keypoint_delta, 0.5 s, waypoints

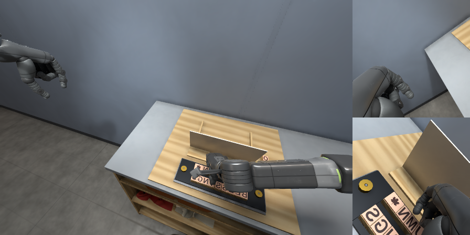R 134 555 277, -3 100 -1, -2 1 100, 21, tips 17 22 107, 17 71 108, 6 43 74, -10 40 66, -21 39 59. L -349 215 358, 0 100 0, -29 0 -96, 25, tips 15 -19 124, 15 -75 126, 7 -43 74, -10 -40 66, -22 -40 59. Base. Head 7 42. Camera 1489, 0 67 74, 100 0 0

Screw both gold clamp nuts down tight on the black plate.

R411513539490498500473498489t500500500i500500500m500500500r500500499l500500500 L500500500499500497502500505t499500501m500500500r500500500l500500500
